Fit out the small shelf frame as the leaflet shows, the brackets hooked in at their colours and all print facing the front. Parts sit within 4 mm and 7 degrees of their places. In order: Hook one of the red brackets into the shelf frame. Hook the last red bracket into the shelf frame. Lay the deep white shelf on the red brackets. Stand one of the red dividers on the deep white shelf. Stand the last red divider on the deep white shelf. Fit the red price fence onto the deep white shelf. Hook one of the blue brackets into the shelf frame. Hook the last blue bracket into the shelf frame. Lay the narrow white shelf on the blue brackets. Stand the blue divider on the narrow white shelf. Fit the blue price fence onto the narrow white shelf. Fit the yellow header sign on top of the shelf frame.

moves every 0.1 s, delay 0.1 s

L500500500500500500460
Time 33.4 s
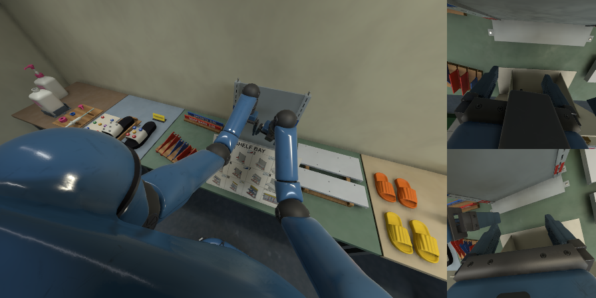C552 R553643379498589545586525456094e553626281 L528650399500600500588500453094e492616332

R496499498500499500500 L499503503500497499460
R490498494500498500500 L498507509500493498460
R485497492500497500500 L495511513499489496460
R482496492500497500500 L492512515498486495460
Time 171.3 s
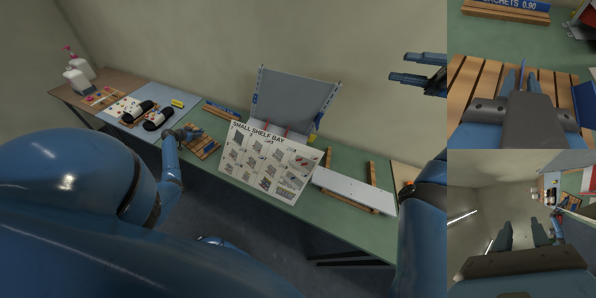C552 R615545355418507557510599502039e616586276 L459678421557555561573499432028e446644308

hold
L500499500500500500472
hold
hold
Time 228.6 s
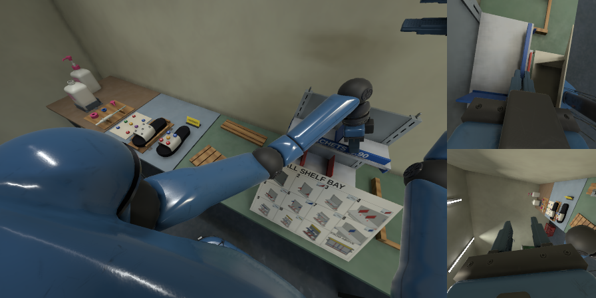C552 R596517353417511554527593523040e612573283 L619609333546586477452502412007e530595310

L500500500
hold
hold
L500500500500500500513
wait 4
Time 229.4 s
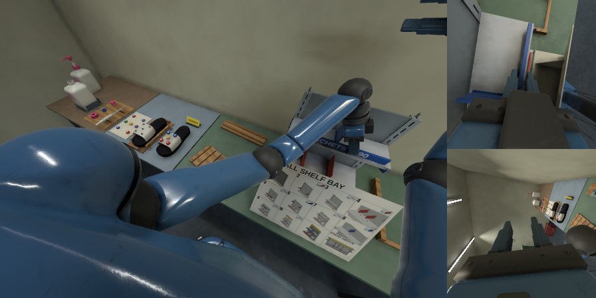C552 R596517353417511554527593523040e612573283 L619610333546586477452502412020e530595310

hold
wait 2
R500499500500500500483 L497489500
L494478502
R499500499 L492470504
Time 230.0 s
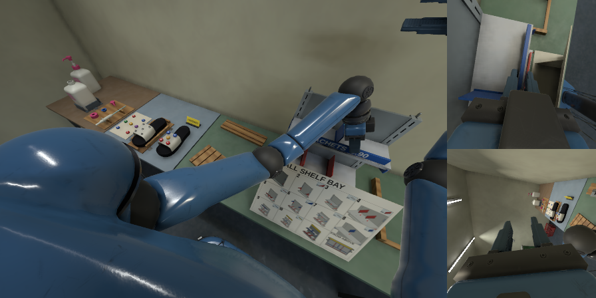C552 R596517353417511554527593523040e612572283 L618606333546586477453502412020e530595310

L491467506501499500500
L489465516502497498500
L486466528503495495500
L482468537505493493500
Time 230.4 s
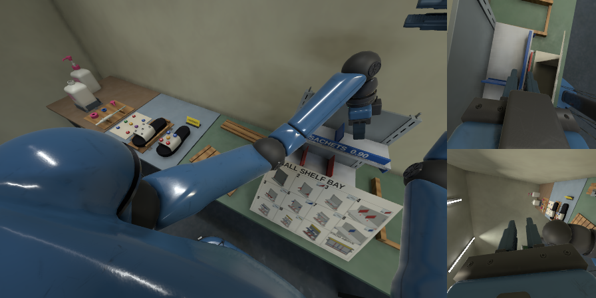C552 R596517353417511554527593523023e612573283 L614592339549585480455505411020e531589314

L478471541506492493500
L476473541506492493500
L474473540506492493500
L472473539506492493500
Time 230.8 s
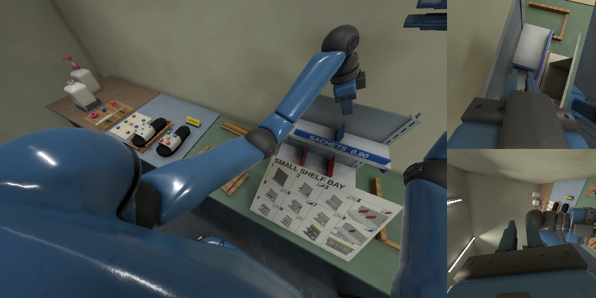C552 R596517353417511554527593523023e612573283 L604579356559580494468517407020e525587321

L472474537506493493500
L474477532505493494500
L477481527504494496500
L484487519503496497500
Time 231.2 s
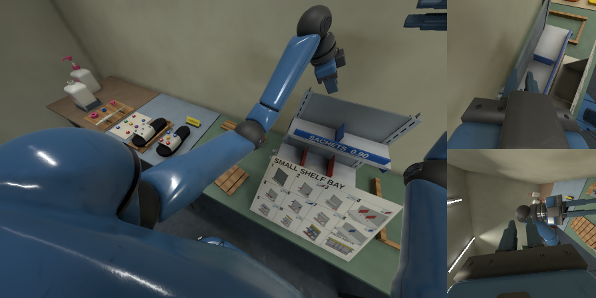C552 R596517353417511554527593523023e612573283 L592569372567574507480527406020e518587329

L490492511502497498500
L496496505
hold
hold
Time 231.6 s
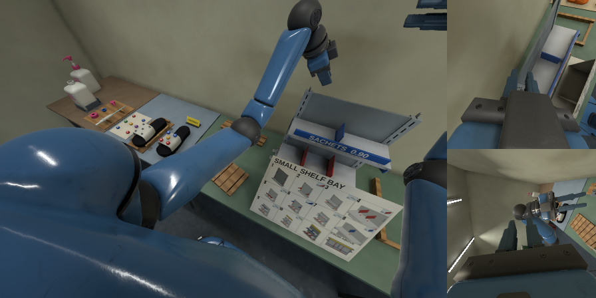C552 R596517353417511554527593523023e612573283 L588566376568572511484530406020e515586332

hold
hold
hold
R499499500
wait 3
B501498500
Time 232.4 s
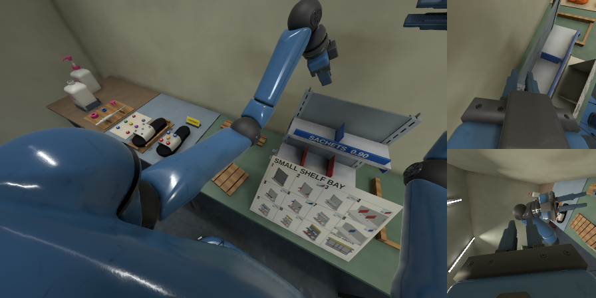C552 R596517353417511554527593523023e612572283 L588566376568572511484530406020e515586332

B504491500
B509481500
B513470500
B517461500
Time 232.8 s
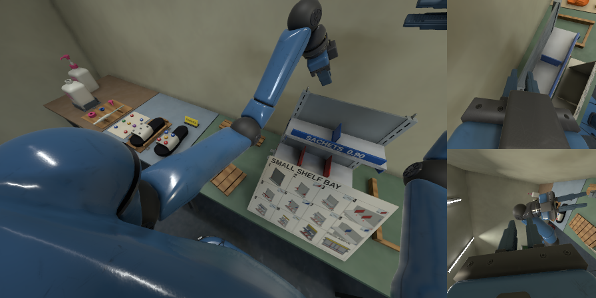C552 R596516353417511554528593523023e612573283 L589565376569572511484530406020e516586332

B521454500
B524449500
B526445500
B527442500
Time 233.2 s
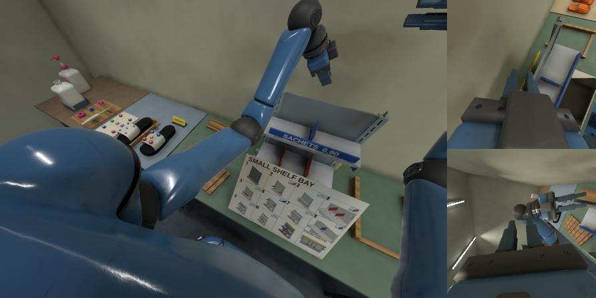C552 R596517353417511554527593523023e608573283 L588566376568572511484530406020e512586333

B527441500
B526442500
B525444500
B524448500
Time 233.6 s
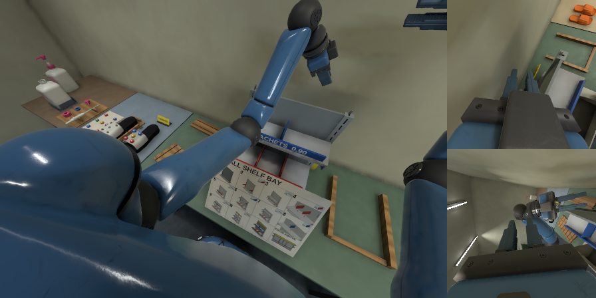C552 R596517353417511554527593523023e608572283 L588566376568573511484530406020e512586333

B522454500
B518462500
B513471500
B509480500
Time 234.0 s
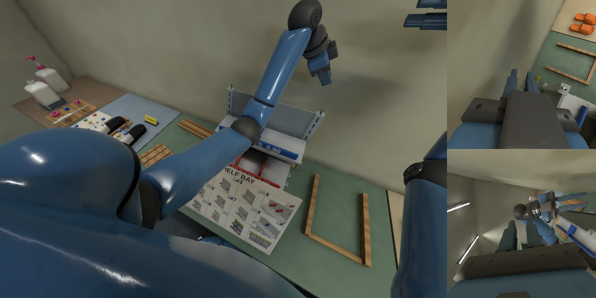C552 R596517353417511554527594523023e609572283 L588566376568573511484530406020e512586332

B505489500
hold
hold
hold
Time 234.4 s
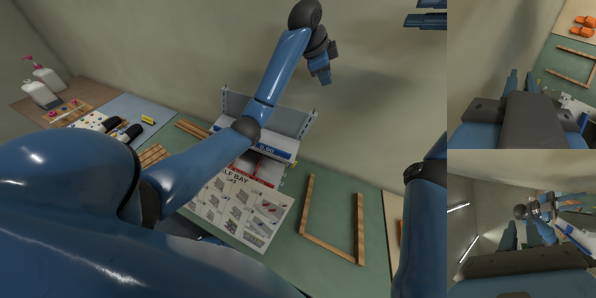C552 R596517353417511554527593523023e611572283 L588566376568573511484530406020e515586332

hold
hold
hold
hold
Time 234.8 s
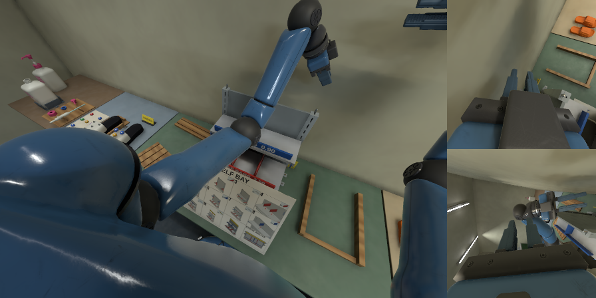C552 R596517353417511554527593523023e612573283 L588566376568572511484530406020e515586332

hold
hold
R499503501497502503500
R501508502494504507500
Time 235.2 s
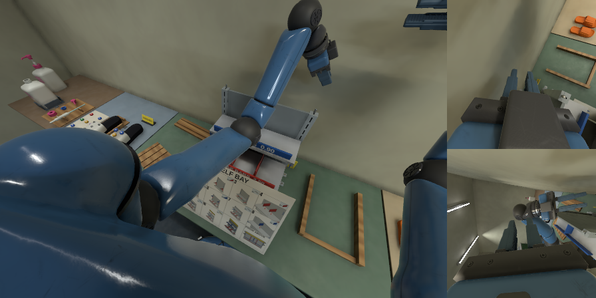C552 R596517353417511554527594522023e612573283 L588566376568572511484530406020e516586332

R502513502492506510500
R502516503490507512500
R502517504489507513500
R501516503489507514500
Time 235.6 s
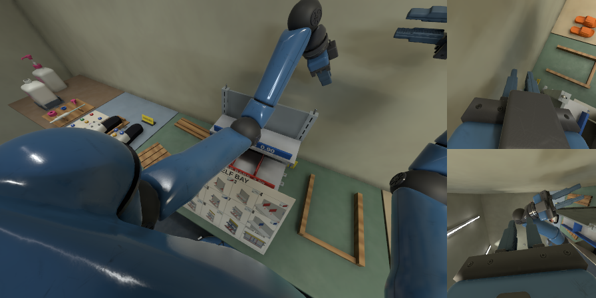C552 R597523354421506561513599507023e611582282 L588566376568572511484530406020e515586332

R501517503489508514500
R501517503489508513500
R501517503489508513500
R502518504490507513500
